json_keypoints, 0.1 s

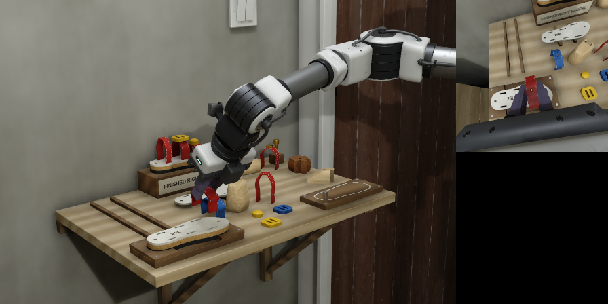R 562 592 939, 60 13 -79, 21 -98 0, 21. Base. Camera -479 1044 1328, 87 -42 -27, -44 -90 -3
{"arm": {"points": [490.2, 576.9, 1033.8, 557.6, 612.3, 938.8, 566.3, 572.3, 938.9]}, "base": [0.0, 0.0, 0.000]}

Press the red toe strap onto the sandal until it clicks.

{"arm": {"points": [488.7, 579.2, 1015.1, 557.9, 604.6, 919.9, 562.2, 585.0, 919.9]}, "base": [0.0, 0.2, 0.000]}
